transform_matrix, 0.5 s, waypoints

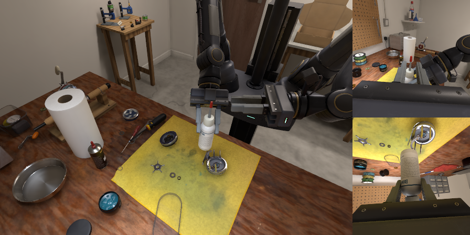R 534 0 169, 70 40 -59, -50 87 0, 42. L 505 54 273, 40 -91 -11, -92 -40 -1, 22. Base. Camera 913 147 594, -60 -41 -69, -56 83 0
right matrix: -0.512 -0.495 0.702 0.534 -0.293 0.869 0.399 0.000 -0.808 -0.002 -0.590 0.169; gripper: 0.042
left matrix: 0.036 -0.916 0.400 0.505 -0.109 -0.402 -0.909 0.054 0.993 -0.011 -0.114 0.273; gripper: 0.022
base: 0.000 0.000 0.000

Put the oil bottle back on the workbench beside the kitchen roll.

right matrix: -0.507 -0.499 0.703 0.543 -0.301 0.867 0.398 -0.043 -0.808 -0.010 -0.590 0.178; gripper: 0.036
left matrix: 0.036 -0.917 0.397 0.490 -0.111 -0.399 -0.910 0.090 0.993 -0.011 -0.116 0.278
